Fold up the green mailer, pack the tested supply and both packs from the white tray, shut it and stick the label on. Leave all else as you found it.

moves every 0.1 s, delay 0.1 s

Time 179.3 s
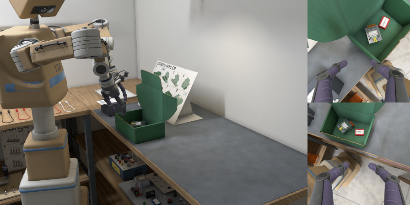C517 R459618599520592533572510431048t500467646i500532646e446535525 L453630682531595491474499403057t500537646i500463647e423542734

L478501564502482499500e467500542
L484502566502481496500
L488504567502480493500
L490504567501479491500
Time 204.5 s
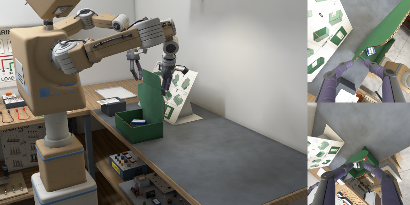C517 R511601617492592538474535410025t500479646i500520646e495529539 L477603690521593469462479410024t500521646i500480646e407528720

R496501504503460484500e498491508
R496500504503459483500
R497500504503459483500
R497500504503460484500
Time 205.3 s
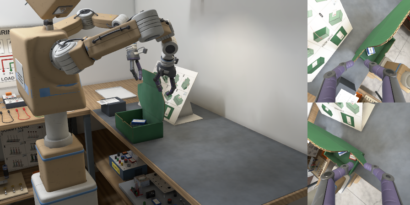C517 R510603621491593537585527454025t500479646i500520646e494523544 L477603690521593469462479410024t500521646i500480646e407528720

R498500501501493497500
R498499500
hold
R498499500500500500500
hold
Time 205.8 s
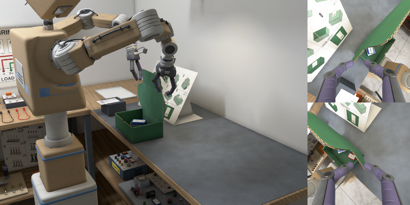C517 R509603621491592537588525460025t500479646i500520646e494523545 L477603690521593469462479410024t500521646i500480646e407528720

R498503499 L499503501501503500500
R497508499500501500500 L500508503501507499500
R497515499 L500514503501507498500
R497519499 L499520502500504499500
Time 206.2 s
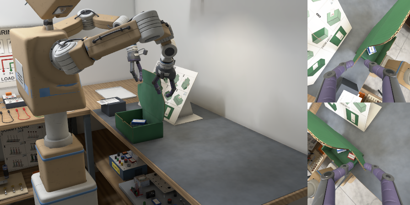C517 R509606621491592537588525460025t500479646i500520646e494524545 L477606690520593469456480412024t500521646i500480646e408528719

R498522499500501500500 L498523502500502500500
R499521500500503500500 L498521501500499500500
R498517499499511504500 L497517499498489503500
R496510500499521507500 L497510499496478507500
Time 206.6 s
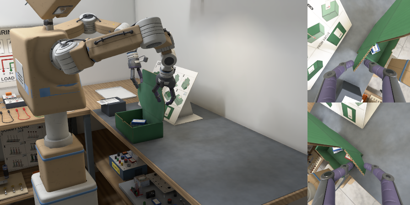C517 R509616621491593537586526456025t500479646i500520646e496530545 L477616691519593468456479412024t500521646i500480646e409534720

R495503500499528509500 L496503499494471509500
R494500499499531510500 L494500497494467509500
R491499499500530508500 L491499495495467506500
R488498500500529506500e500501496 L488499493495467504500
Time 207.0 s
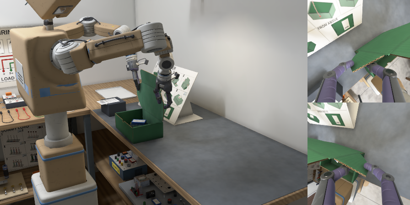C517 R507618621494592538556535425025t500479646i500521646e497534544 L476618690522593470501469405024t500521646i500480646e408538722

R486498501501528504500e500500499 L487499490495467503500
R486499503501530504500e501502501 L488499488495465503500
R486499504502530505500e501502507 L491499486495465502500
R486499505502530505500i500498500 L493499485495465502500
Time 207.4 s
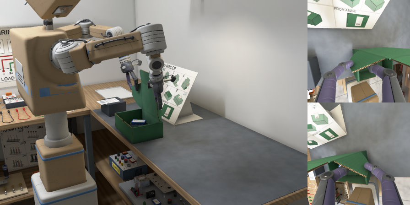C517 R501618622507591540511539409026t500479646i500522647e497534542 L471618685533592478553463424026t500521646i500479646e403543728

R487499507502530505500 L495499484494465502500
R488499509503530506500 L497500484493465502500i500501500
R490499509504529506500i500498500 L499499484492466502500
R491499511504530506500i500498500 L501500483492465501500e516499484
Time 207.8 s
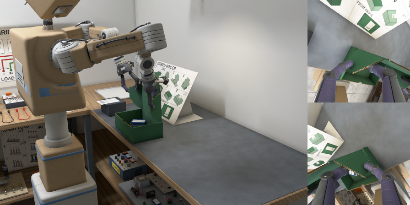C517 R497618624515591539473541413025t500479646i500521647e497534547 L470618680539591487581459458026t500521646i500479646e405544726

R491499512504530507500e499498525 L503500484491465501500i500502500
R493498512505530506500e498497526 L505499486491465500500
R495498513505529505500e497498525 L507499487491466500500e518495480
R496499513506529506500e497501525 L508499488491466500500t500499500e516489475
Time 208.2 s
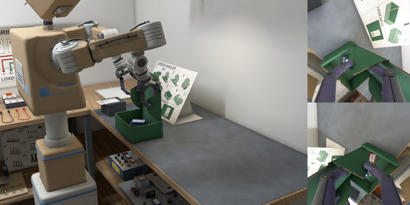C517 R495618629523590536435542437025t500479646i500520647e497533557 L473618674543590496590458509026t500522646i500479647e412543719

R497499510505524505500 L507499492492471499500i500502500e513488479
R498499506503516503500 L504499496494481499500
R499499498500498499500t500502500i500499499 L497500502500501500500t500498500
R501499490497480496500 L491500508505520500500i500503500
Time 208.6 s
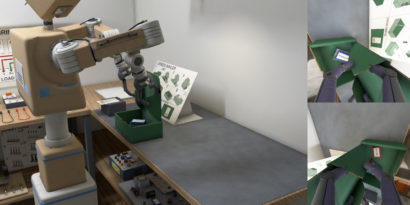C517 R494618633528590533418541459027t500477646i500520647e495533566 L476618670543590503582459541027t500522646i500479647e418539711

R502499485494469494500t500503500 L489499512507531500500t500497499
R504498483494464493500 L489499514509536501500
R505497485494462492500 L491498515510538500500i500504499
R506496487495462492500t500502499e501500472 L493496514510538499500
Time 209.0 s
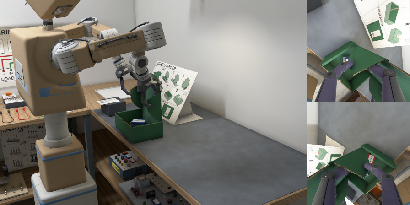C517 R496618627520591537450542424025t500479646i500521647e497534556 L472618675541591495591458494025t500520646i500479647e412538718

R506492490495466492500e499495479 L495492512509534498500
R505487492496470492500t500499500i500499500e497491486 L496487510508530498500t500501500i500501499
R503479495497479494500i500500501e496487490 L497479507506521499500i500499500
R502472497498487496500i500501500 L499472504504513499500i500498500
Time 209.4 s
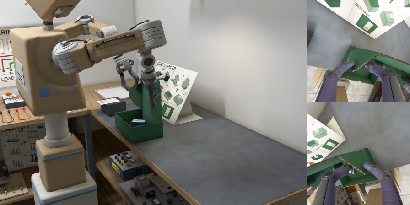C517 R499614623513591539496540408023t500480646i500520646e497532546 L470614680539591487576461448021t500520646i500482646e406536724

R500473498499492498500 L499473502502508499500
R499479499500495499500 L498480501501505500500
R500489500500497499500 L499489500501503500500
R499496500
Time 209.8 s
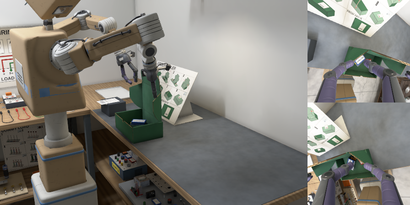C517 R499604623511591540508539408025t500479646i500521646e495526543 L470604681538591486569462438024t500521646i500480647e403530724

hold
hold
R499498500 L498498500
hold
R500499500501501502500t500495500i500504500 L499499501497499500500t500505500i500495500
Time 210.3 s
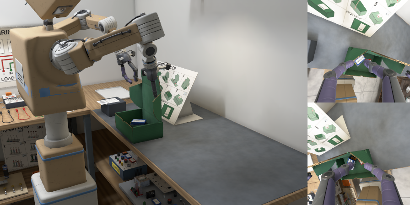C517 R499604623511591540509539408025t500479646i500521646e495526543 L470604681538591486569462438024t500521646i500480647e403529724

R504499499503502507500 L501499504492498502500
R508499499506504514500 L503499508486496504500
R513499498509506521500i500502500 L506499513478494505500
R516500497510506525500 L507500515474493507500i500499500
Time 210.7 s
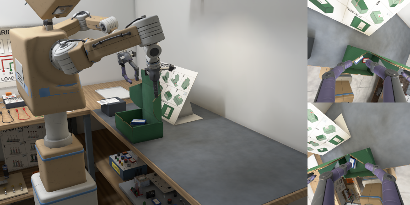C517 R501604623502590543501543410033t500475646i500524646e495529539 L471604682536590477572457445033t500525646i500476647e400532727

R516500497509506526500 L507500516473493509500
R516500497508506527500 L507500516473494510500
R516500498507505528500 L507500515474495512500
R514502499506504527500 L506503513476496513500
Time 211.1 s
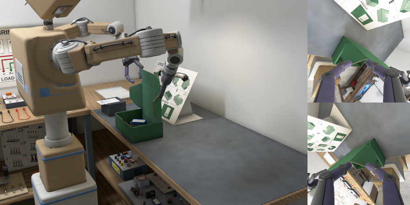C517 R508604622473579555474549417034t500474646i500525646e497538535 L475604688529579446582450472034t500526646i500475647e398541732

R512505499504503524500 L506505510478496512500
R507510501503502518500 L505510505484497508500
R499517505502502509500 L503517498492499504500
R493523507501501503500 L500523492
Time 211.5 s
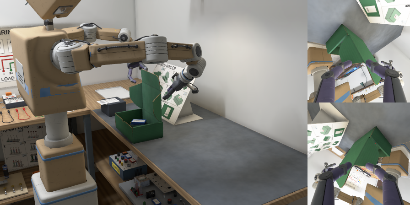C517 R513607622450562561454541421034t500474646i500525646e499545546 L478607693521562424591459492034t500526646i500475647e407547724

R492525508 L500525489
R490520510 L500520487
R488513512 L501513483500499499500
R487506513500500498500 L501506482501499498500
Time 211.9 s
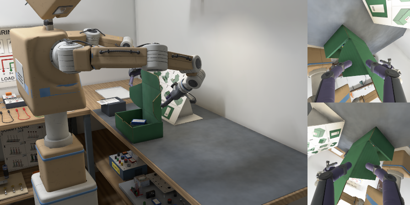C517 R511617626449560562453540422034t500474646i500525646e499552549 L479617689520560423591460492034t500526646i500475647e411554721

R487501512 L500502483
R488498511 L500499486
R490498510 L501498487
R492498509 L502498488
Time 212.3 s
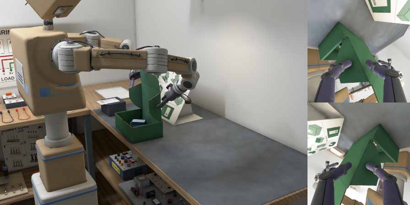C517 R506619631450561562453541422035t500474646i500526646e499554549 L480619682521561423591459492035t500526646i500474647e410557722

R492498510 L502498488
R493498509 L502498490
R494499507i500497500 L501498492
R496499505 L500499494i500502500
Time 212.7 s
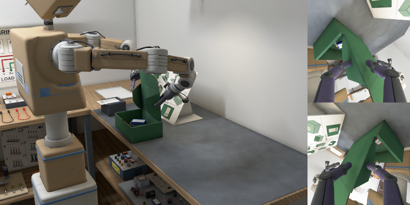C517 R504619635450561562453541422036t500474646i500527646e499555551 L482619677521561423591459492036t500526646i500473647e411557720

Li500503500
R497498502i500496501
L499498499i500503500
Ri500496500 Li500503500
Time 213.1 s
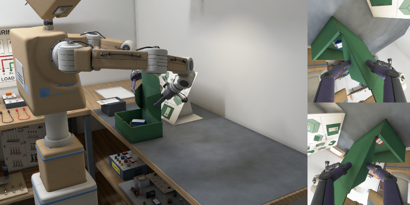C517 R503619636450561562453541422036t500474646i500526647e499555551 L483619676521561423591459492036t500526646i500473647e411557720

Li500504500
hold
R498498501500503501500t500505500i500498500 L498498498499498501500t500496501i500501500
R498498501497507503500i500499500 L499498498499494504500i500499500
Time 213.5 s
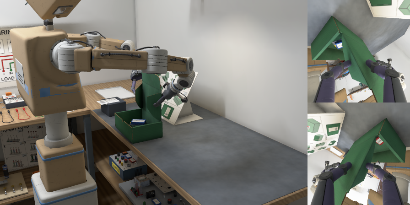C517 R503619636450561562453541422034t500474646i500525647e499555551 L483619677521561423591459492035t500526646i500474647e412557720

R498498501495511506500t500505500 L499498498499489508500t500496500
R498498502493514508500t500505500 L499499498499486511500t500494500
R498498502492515508500t500505500 L499499498498484512500t500494500
R498498502491516508500t500505500 L499498498498484512500
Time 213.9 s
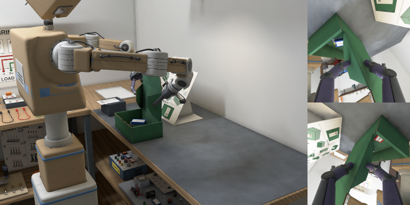C517 R503619637454562564439531427029t500480646i500526647e499557548 L483619676525562426595469506032t500521646i500472647e409559722

R498498502491516509500t500501499 L499498498498484512500t500496498i500508498
R498498502492516509500t500505498i500489497 L499498497499484512500t500496498i500511498
R498498502492516508500 L500498498499485511500t500495498i500512497
R498498502492515508500t500506498 L500498498498485511500
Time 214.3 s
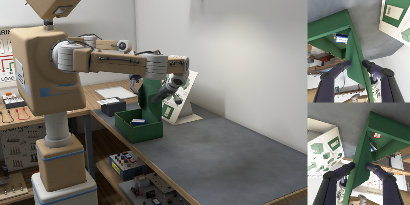C517 R503619638462565566421513441026t500483646i500525647e499559545 L484619676531565431595487530025t500516645i500474646e406562724

R498498501494511506500t500506498i500492498 L499498498499489508500t500493498i500509498
R498498500497506503500t500507498i500492498 L498498499499494504500t500493498i500509498
R498499500t500507498i500491498 L498499499t500492497i500510497
R498500499500501499500t500507498i500490497 L497501499501500499500t500492497i500511497
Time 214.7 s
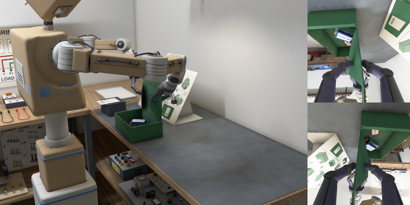C517 R503619638467568566411501454016t500487645i500520646e498559544 L484619675534568435589499545017t500513645i500480645e405563725

R495501497502500496500t500507497i500488496 L494501498502500496500t500491497i500512496
R491502495505500492500t500507498i500487496 L490502496504500491500i500512496
R487503494508499488500t500508497i500487496 L486503495505500486500t500491497i500512496
R485503492511499485500t500508497i500488496 L484504494505501483500t500491497i500512496
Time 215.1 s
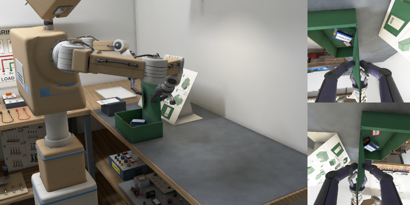C517 R502619638471567568411508455006t500492643i500515644e498561539 L483619674539568437589492545006t500508644i500485644e401566728

R484505491512499484500t500508497i500488496 L483505494504501481500t500491497i500513496
R485506491513499484500t500509497i500487495 L483506493504502480500t500490496i500514495
R485507492513498484500t500510496i500485494 L484508494505502480500t500489495i500516493
R486509492513498484500t500511495i500483493e487513478 L485510494505502480500t500487494i500518492
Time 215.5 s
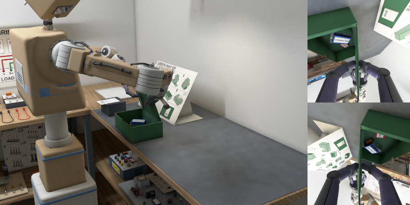C517 R496621635484559579417535457002t500494643i500512645e494567526 L477621671555559441584465542002t500506644i500487644e387574734

R486511492513498484500t500512494i500482492 L485511494505502480500t500487494i500519492
R487512493512498484500t500513494i500480491 L486512495505502480500t500486493i500520491
R488513494512498483500t500514493i500479490 L487513495506502480500i500521490
R489514494511498482500 L488515495507502480500t500485492i500522489
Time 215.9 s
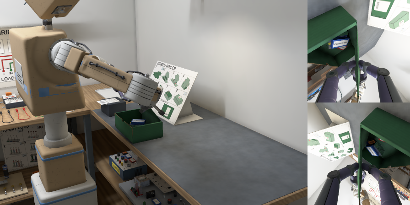C517 R490624632494546589429561464001t500494644i500512645e488573517 L471624669568546443571439536001t500505644i500487645e375582735

R490513494509499484500t500515492i500477489 L490513496506502483500t500484491i500523488e484515495
R492511496508500486500t500516491i500476488 L492511497506501486500t500483491i500525488
R495508497506500490500t500517491i500475487 L494508498505500490500t500482490i500526486
Rt500518490i500474486 L497504499502499495500
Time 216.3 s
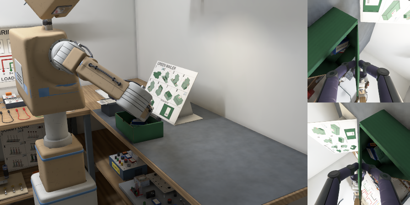C517 R486629630501533594447580473001t500494644i500512645e483580513 L468629667577533445554420527001t500505644i500488645e367589732

Ri500473486 Lt500481489i500528485
Rt500519489i500472485 Lt500480489i500529484
Rt500520489i500471484 Lt500480488i500530483
Rt500521488i500470483 L499500501502503502500t500489495i500516493
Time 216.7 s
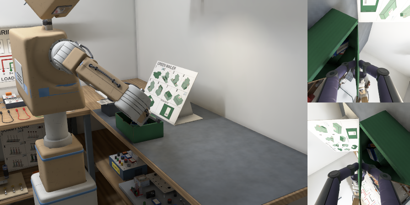C517 R486630629502531595450583475001t500495644i500512645e482581513 L467630666579531447550418526001t500505644i500488645e366591732

R500499500t500521487i500469482 L499499501506508506500t500501500i500501500
R500499500499500501500t500522487i500468481 L500498501511513511500t500502500i500498500
R500498501t500522486i500467480 L500497502515518515500t500504500i500496500
R501497501499500502500 L500497503517520517500t500514500i500489500
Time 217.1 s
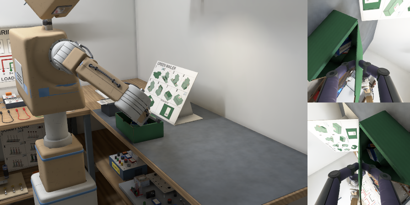C517 R486630629502531595449582474000t500495644i500512645e482581513 L467630667570542442559420513005t500507645i500486645e371585734

L499497504516518517500t500519500i500486500
R499498500499500502500 L500497507513514513500t500520500i500486500
R499499500 L501498511507507507500t500510501i500489500
R499499501499500501500 L501500512502502501500t500501501i500496500
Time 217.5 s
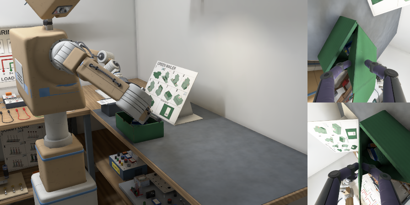C517 R487630630502533595447580473000t500495644i500512645e483580513 L467630669542567439575436481038t500526645i500472646e387572734

R499499501 L502502509501500495500t500497501i500503501
R499498501500500501500 L504504506500499490500t500497500i500507500
R499498500500500501500 L506506503499498487500i500507500
R499499500499500501500 L506506502499497487500i500506500
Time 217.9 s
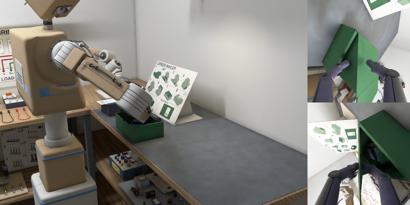C517 R487629630501533594446579473000t500495644i500512645e483580514 L468632673545566440571433479041t500527646i500470647e386572735

R499499500 L504506501499497488500i500505500
L503506500500498491500
R499499500 L501507500i500503500
L500506500
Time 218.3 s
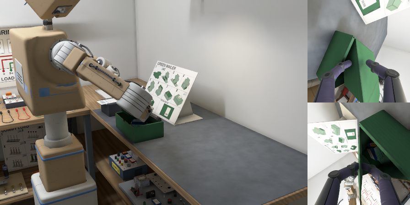C517 R487629630501534594445579472000t500495644i500512645e483579514 L471635673557557441559422481035t500526646i500475647e381578735

L499506500
Li500497501
Li500494501
R499499500 Li500492502
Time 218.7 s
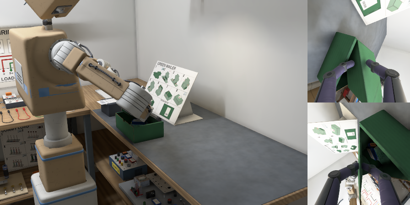C517 R487629630501534594445579472000t500495644i500512645e483579514 L471636674558557442559421481028t500526646i500482645e380579734

Li500490502
Li500489503
R499499500498497500500t500512494i500482492 L500503499i500487503
R499499500494493500500t500499500i500499500 L500504499i500486503
R499498500487488499500t500498500i500502500 Li500485503
R499497500481482498500t500496500i500504500 Li500484503
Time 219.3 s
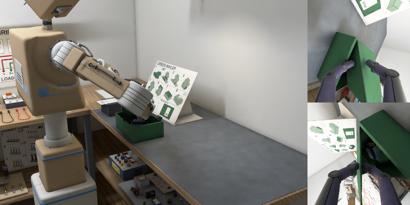C517 R487629630497538592447578466002t500494644i500512645e484578514 L471636674558557442559421481028t500526646i500481645e381579734

R500497499478480499500t500486500i500511500 L500505500499500499500i500482503
R500497498478480499500t500482501i500514500 Li500481503
R502497494482484500500t500481501i500514500 Li500480503
R505497488489492501500t500486500i500512500 Li500479504
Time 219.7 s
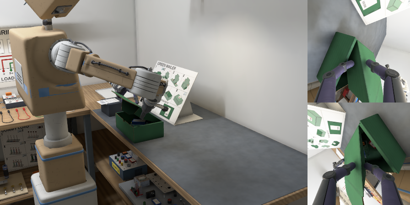C517 R486629629475563573463564433025t500481645i500522646e493567525 L471636674558557441559421482029t500526646i500481645e380579734

R508495484494496502500t500491500i500502500 Li500478504
R511491481t500502501i500495501 Li500477503
R511482485t500506501 Li500477503
R510470491 Lt500499500i500477503
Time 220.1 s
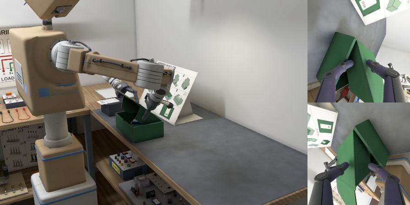C517 R490628622468570564468555423046t500467646i500530646e495562527 L471636674558556441558421482031t500527646i500479646e380579734

R505461500499499498500t500504500e503477500 Li500476503
R497459510498496494500 Lt500498501i500475503
R488461519497493489500
R480465527496491485500 Lt500498500i500474502
